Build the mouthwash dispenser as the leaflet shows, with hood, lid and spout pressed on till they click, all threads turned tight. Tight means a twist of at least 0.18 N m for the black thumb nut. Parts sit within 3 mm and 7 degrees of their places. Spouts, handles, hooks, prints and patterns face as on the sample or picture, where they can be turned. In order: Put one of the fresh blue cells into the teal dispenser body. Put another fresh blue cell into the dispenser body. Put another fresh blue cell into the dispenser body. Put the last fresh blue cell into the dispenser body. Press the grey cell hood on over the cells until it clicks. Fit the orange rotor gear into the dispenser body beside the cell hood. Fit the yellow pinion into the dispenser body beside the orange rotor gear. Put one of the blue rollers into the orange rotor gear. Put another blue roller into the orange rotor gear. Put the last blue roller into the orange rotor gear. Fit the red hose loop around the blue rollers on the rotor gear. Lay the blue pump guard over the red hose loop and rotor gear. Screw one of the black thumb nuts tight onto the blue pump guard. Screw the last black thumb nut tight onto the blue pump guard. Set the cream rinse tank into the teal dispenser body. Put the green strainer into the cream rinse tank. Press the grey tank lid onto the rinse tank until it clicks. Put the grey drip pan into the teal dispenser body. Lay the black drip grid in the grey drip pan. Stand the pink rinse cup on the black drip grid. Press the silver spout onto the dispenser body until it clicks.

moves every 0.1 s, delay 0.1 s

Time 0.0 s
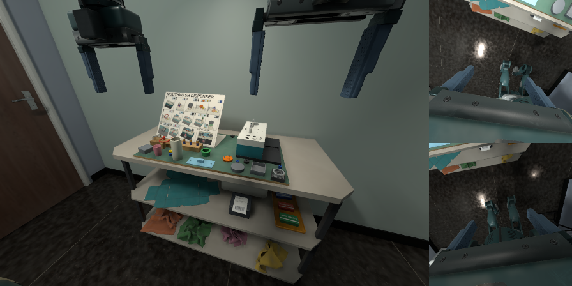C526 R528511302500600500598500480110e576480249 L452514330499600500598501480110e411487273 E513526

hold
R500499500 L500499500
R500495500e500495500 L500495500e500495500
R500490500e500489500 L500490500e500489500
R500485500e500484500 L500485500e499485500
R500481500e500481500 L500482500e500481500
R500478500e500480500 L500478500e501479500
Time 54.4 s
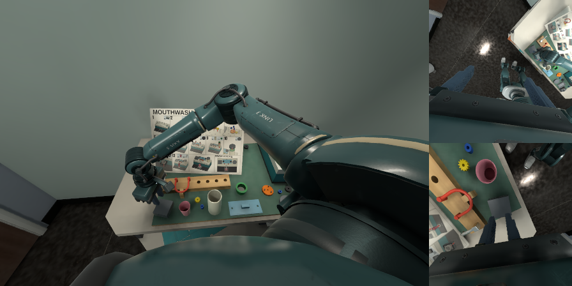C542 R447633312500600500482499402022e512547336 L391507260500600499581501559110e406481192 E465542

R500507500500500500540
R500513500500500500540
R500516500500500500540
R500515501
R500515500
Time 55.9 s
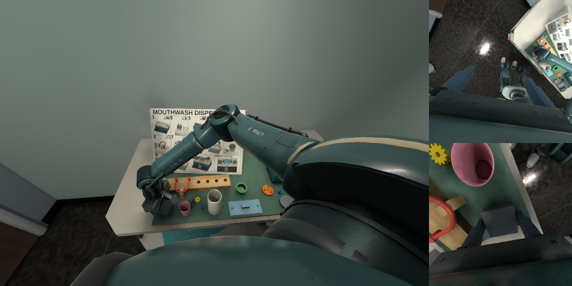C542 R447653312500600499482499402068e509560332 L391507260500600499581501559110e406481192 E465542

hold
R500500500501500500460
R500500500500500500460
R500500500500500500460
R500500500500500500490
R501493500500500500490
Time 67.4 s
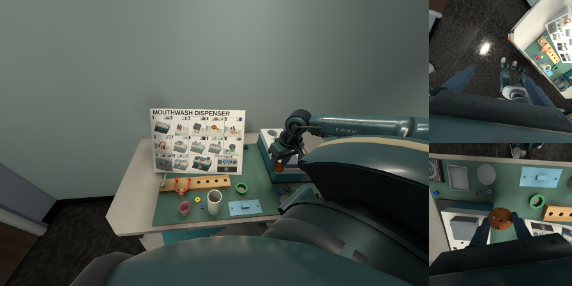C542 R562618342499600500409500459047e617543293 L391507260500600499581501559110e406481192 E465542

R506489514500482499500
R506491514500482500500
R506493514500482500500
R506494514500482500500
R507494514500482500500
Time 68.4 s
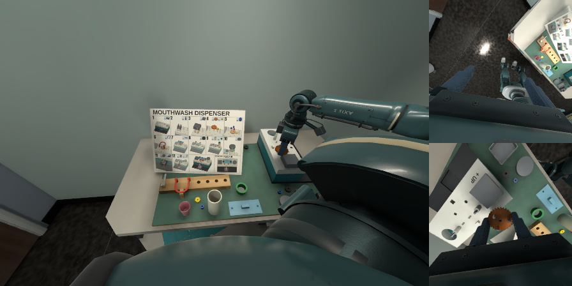C542 R569609358500600500456500410047e615542298 L391507260500600499581501559110e406481192 E465542

R506500513500482500500
R506500513500482499500
R506500514500482499500
R506500514500482500500
R506501514500482500500
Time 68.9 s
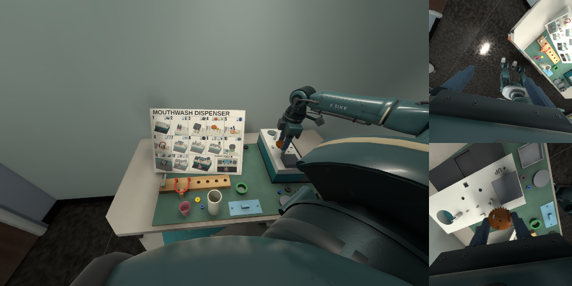C542 R572609365500600500490500401047e613542302 L391507260500600499581501559110e406481192 E465542

R506502514500482500500
R506502514500482500500
R506502513500482500500
R506502513501482500500
R506503514501482500500
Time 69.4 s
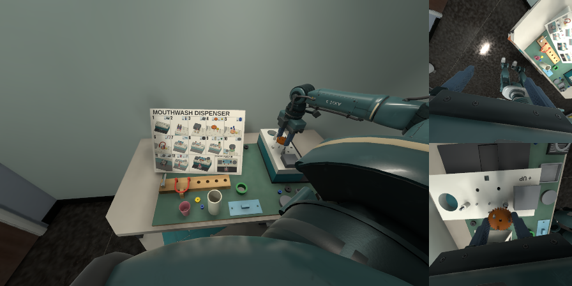C542 R575610373500600500525500403047e610543307 L391507260500600499581501559110e406481192 E465542

R506506514500482500500
R507511514500482500500
R505518510500486500500
R503525505500492500500
R501523502
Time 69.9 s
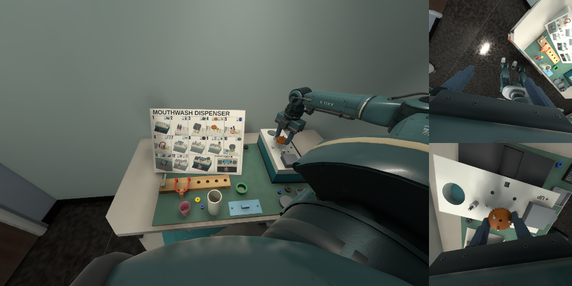C542 R578617380499600500552500415047e607544311 L391507260500600499581501559110e406481192 E465542

hold
R500502500
hold
hold
R500503500
R500506500
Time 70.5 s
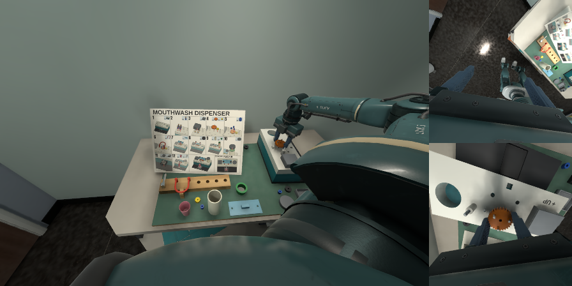C542 R578622380499600500553501415047e606544313 L391507260500600499581501559110e406481192 E465542

R500507500
R499507500
R499509500
R500511500
R500508500
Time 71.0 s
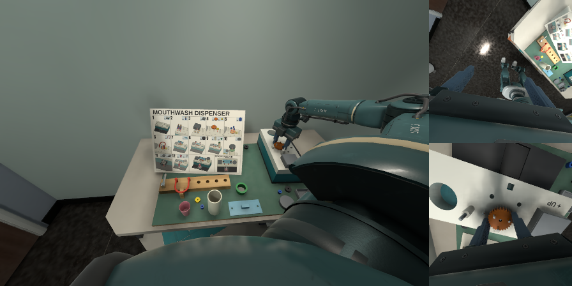C542 R578627380499600500553500415047e604545314 L391507260500600499581501559110e406481192 E465542

hold
hold
R500501500500499500510
R500501500500499500509
hold
hold
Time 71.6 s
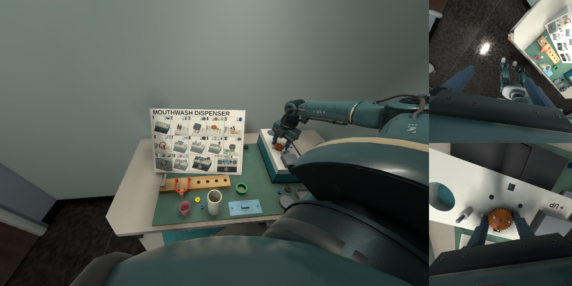C542 R578628380500600500554500416056e604545315 L391507260500600499581501559110e406481192 E465542

R500492500
R500480500
R499467500500501500500
R498458498
R488463493500504500500
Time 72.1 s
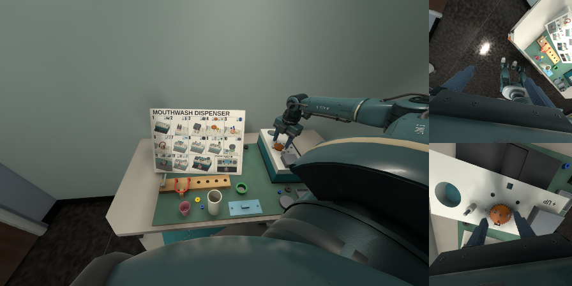C542 R578620380499600500554501416056e606544313 L391507260500600499581501559110e406481192 E465542

R471480483500510500500
R458494477500514500500
R456500475499516500500
R455502475499516500500
R456504475500515500500
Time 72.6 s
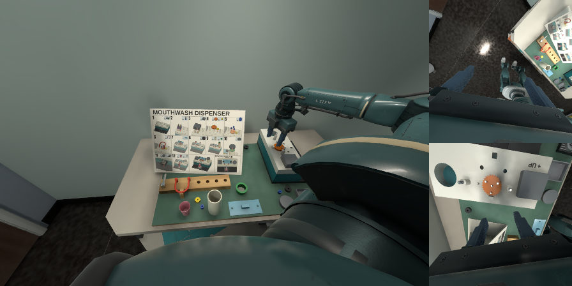C542 R560609369500600500533500406056e607543312 L391507260500600499581501559110e406481192 E465542

R455506475500515500500
R455506475499516500500
R456506476499516501500
R456507476500515501500e483502519 Le500500501
R456508475500515500500
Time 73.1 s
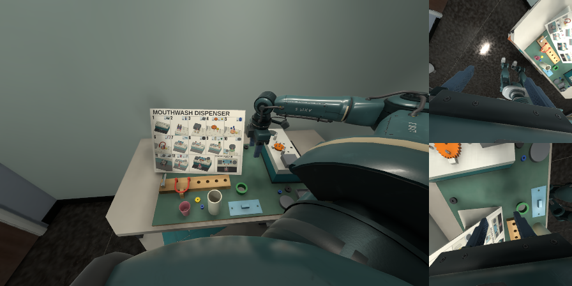C542 R535612355500600500505500400056e599545320 L391507260500600499581501559110e406481192 E465542

R456508476500516500500
R457510475500516500500
R456509475500515501500
R456510476500515501500
R456511475500516500500e460506523
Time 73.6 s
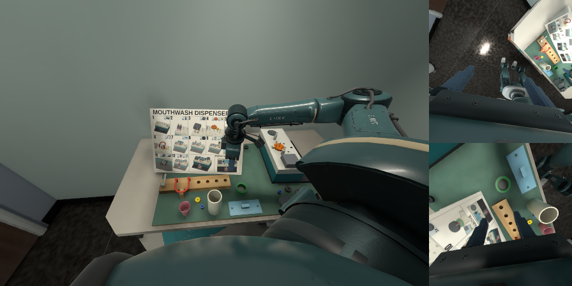C542 R511617340500600500476500403056e582549333 L391507260500600499581501559110e406481192 E465542

R458512476500515500500
R459514477500515501500
R461520479500514501500
R464527480500513500500
R471530483500510500500
